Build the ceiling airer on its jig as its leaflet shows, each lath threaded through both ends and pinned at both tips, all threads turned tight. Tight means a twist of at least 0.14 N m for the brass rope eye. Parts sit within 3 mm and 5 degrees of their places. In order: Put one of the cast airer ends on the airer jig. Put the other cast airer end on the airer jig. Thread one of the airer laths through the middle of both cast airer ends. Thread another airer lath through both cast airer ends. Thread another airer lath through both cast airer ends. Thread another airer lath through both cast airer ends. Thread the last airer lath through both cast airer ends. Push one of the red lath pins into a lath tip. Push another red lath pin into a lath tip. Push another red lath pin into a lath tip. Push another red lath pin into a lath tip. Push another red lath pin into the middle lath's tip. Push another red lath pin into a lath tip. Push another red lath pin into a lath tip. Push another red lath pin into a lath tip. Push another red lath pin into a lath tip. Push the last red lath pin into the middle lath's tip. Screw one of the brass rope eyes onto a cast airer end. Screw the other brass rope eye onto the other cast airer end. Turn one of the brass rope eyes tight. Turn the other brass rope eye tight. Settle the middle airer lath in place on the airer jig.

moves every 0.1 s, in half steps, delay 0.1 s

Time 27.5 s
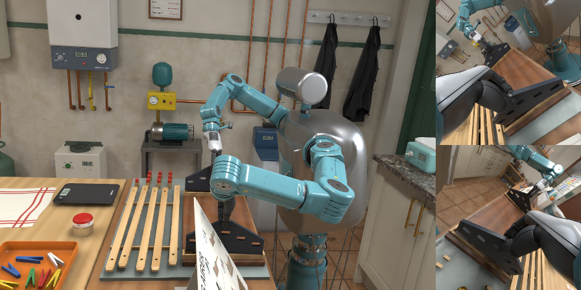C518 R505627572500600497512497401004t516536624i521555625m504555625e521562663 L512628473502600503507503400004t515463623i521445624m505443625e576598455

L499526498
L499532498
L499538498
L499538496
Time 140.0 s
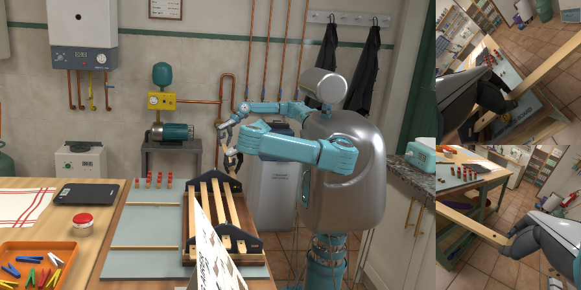C518 R517645706503594466400500492008t515531624i515562625m507545563e612598728 L525646614500600500600500507007t515467624i515436625m506455563e534589544

Rt501511497i502488497
Rt501512497i502488496 Lt501482494i503519493
Rt501511497
Ri501489496 Lt501483494i503518494
Rt501511497i501490497
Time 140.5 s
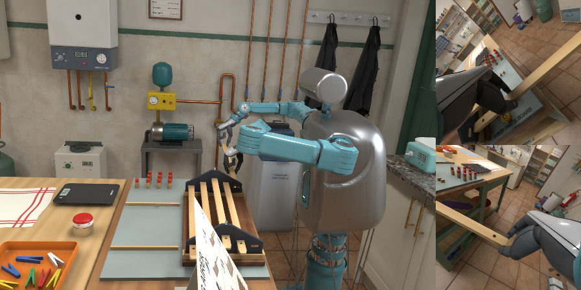C518 R517646706503594466400501492008t515530624i516562625m507545563e612598728 L525646614500600500600500507007t515468624i515437625m506455563e534589544

Rt501514496i502487496
R499500496t501516495i502485495 L501500494
R497504487 L499498486500498500500
R498504481498500501500 L500498480
R500502480 L500500477
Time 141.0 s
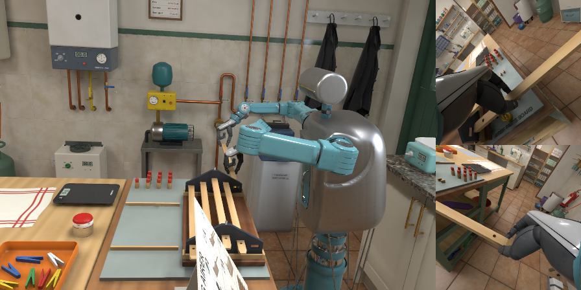C518 R517646705503594466400500492008t515531624i515562625m507545563e611598728 L525646612500600500600500508007t515468624i515437625m506455563e534589543

R501500482 L501500482
R501500484 L501500484t501484495i503517495
L500500490t500492498i501508498
R500500497 Lt500501500i500500499
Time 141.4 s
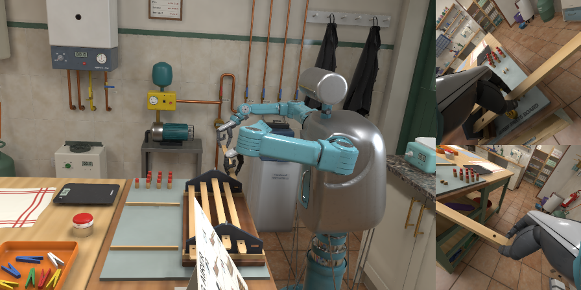C518 R517646701503594466400500492008t515531624i515562625m507545563e611598728 L525646608500600500600500508007t515468624i515436625m506455563e533589540

Li500499500
Lt500501500i500499500
Lt500502500i500498500
Lt500503500i500497500
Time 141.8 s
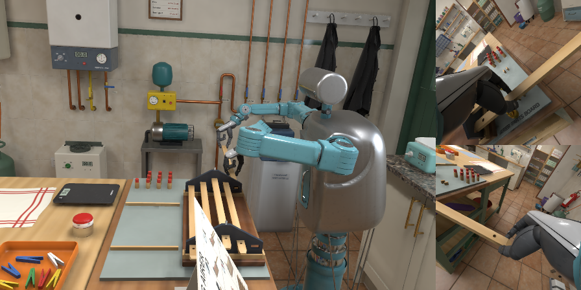C518 R517646700503594466400500492008t515531624i515562625m507545563e611598728 L525646608500600500600500508010t515470624i515434625m506455563e533589539

Lt500506500i500496500m500499503
Lm500502507
Li500499500m500502507
Lm500501507
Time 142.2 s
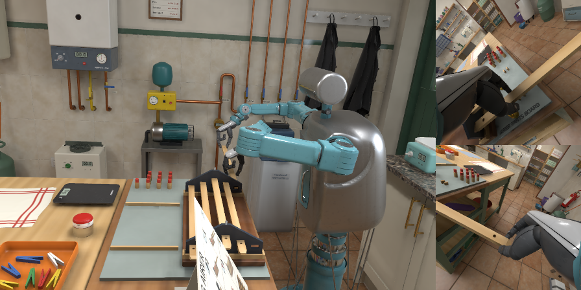C518 R517646700503594466400500492008t515531624i515562625m507545563e611598728 L525646608500600500600500508017t515475624i515430625m506456568e533589539

L500486500m500500505
L500466500m500500502
R501498492 L500438490500498500500m500500502e507454492
R502498476 L497414477500494500500t500499500e513424477
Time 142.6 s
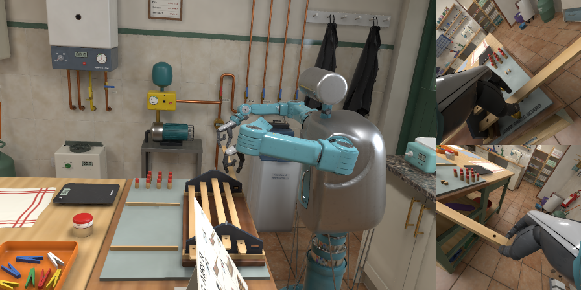C518 R517646700503594466400500493008t515531624i515562625m507545563e611598728 L525641608500600500600500508017t515476624i515430625m506457573e533587539

R504500449 L492414450500488500500t500497500i500503500e516424455
R506500422500498500500e497502500 L487434424500482500500t501489498i501510498m500500499e520430434
R507502404 L483462402500478500500t500497499i500504499m499500500e519456420
R507500394500498500500 L482484391500474500500t500501500i500499500m500500501e523466412
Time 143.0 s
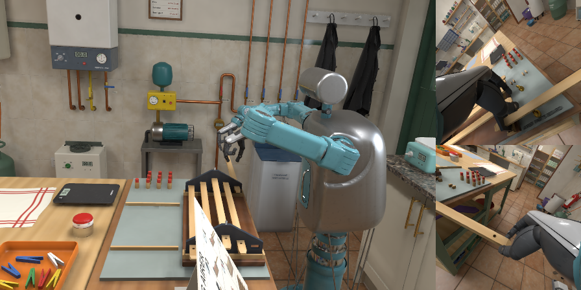C518 R518646688503594466400500492008t515531624i515562625m507545563e611599728 L523625596500600500598500518009t515470624i516436625m506457573e537572530

R508500388500496500500 L482498388499474498500m500500501e526476409
R508500386 L482500388499472498500t500503501e529486413
R510502387 L482500388497472500500
R508502388500498500500e434516483 L482500388497474500500
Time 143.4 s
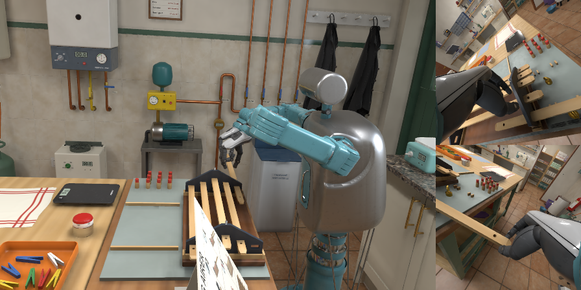C518 R520646665503594466400500490008t515531624i515562625m507545563e603602727 L519625572500600501593500537013t515473624i516433625m506457574e542567511

R508500388 L482500388500474500500
R508498386498496501500 L482500388500472500500
R508500386 L481502389498472501500
R508502388499498498500 L481502389497474500500
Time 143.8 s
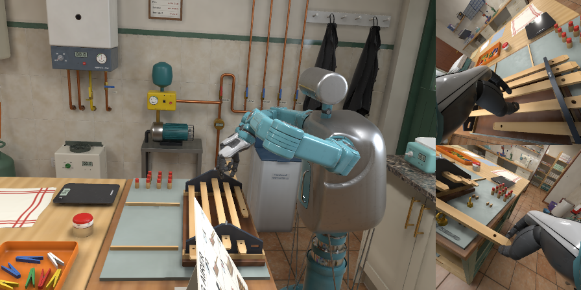C518 R522647641503594466401499488008t515531624i515562625m507545563e588606722 L515625548500600501584500554014t515474624i516433625m506457574e550571492

R508502388e406522439 L482502388499474498500e552520433
R510500387500498500500e405518429 L482500388500474500500e554518439
R508500398500496500500e419518426 L484500399498476501500e547520449
R507502414e435514431 L486500415498480501500e538520464
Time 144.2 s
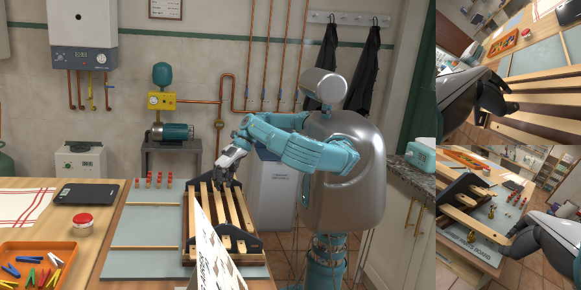C518 R524647617504594466401500487008t516531624i515562625m507545563e568611709 L512625525500600501572500569014t515474624i516433625m506457574e561576478

R506502438500498500500 L491500439498484501500
R504500462 L494500462500490500500
R501500482 L497500482
hold
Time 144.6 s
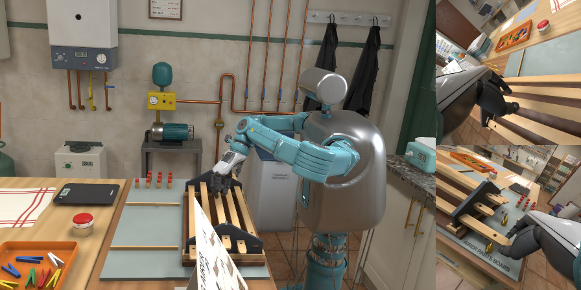C518 R525647606505594466401500486008t516531624i515562625m507545563e558613698 L510625513500600501565499576014t515474624i516433625m506457574e567579472

hold
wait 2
R502502496
R503502490500502500500
R503500488
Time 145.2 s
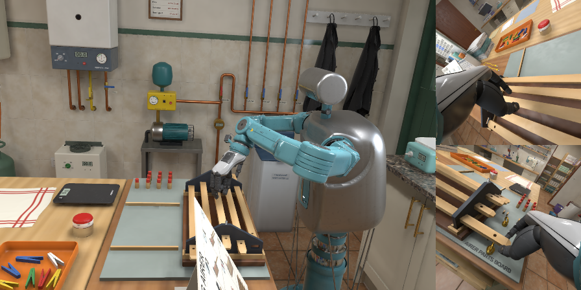C518 R525647605505594466401500486008t516531624i515562625m507545563e557614697 L510625513500600500565500576014t515474624i516433625m506457574e568579471

R502500486
R502500486
R502502489
R501502494
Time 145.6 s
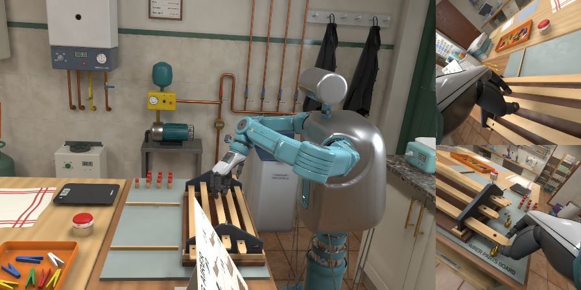C518 R525647602504594466401500487008t516531624i515562625m507545563e556614694 L510625513500600500565500576014t515474624i516433625m506457574e568579471

hold
hold
Rt499515495
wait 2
R501500492500504500500t500508498i502492498
R501500484497508500500t501500500i500499500
R501500484486508498500t500499500i500501500
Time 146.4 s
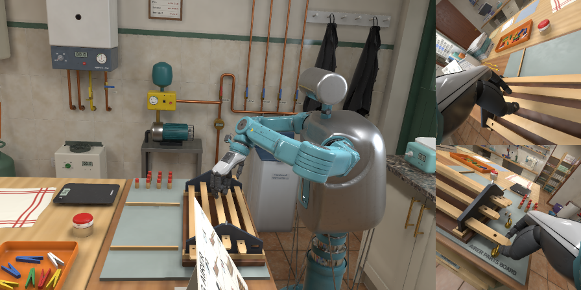C518 R525647601504594466401500488008t515531624i515563625m507545563e555614693 L510625513500600500565500576014t515474624i516433625m506457574e567579471

R502502489478504497500
R500504490469500499500
R500504487463500498500i500499500
R500504487462500496500t500501500
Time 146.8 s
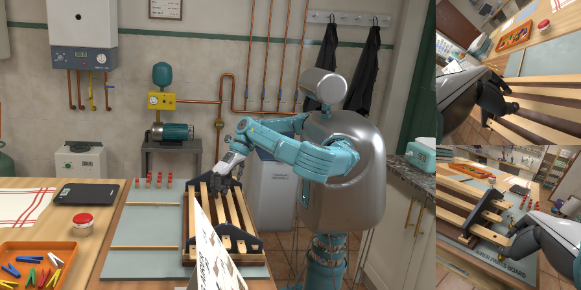C518 R526647598504588453400500492011t515529624i515564626m507545563e557619695 L510625513500600500565500576014t515474624i516433625m506457574e568579471

R500502487462500496500i500498500e537532525
R500504487463500498500t500502500e537532522
R500504487463500498500i500498499e539536518
R500504487462500496500i500498499e538538514
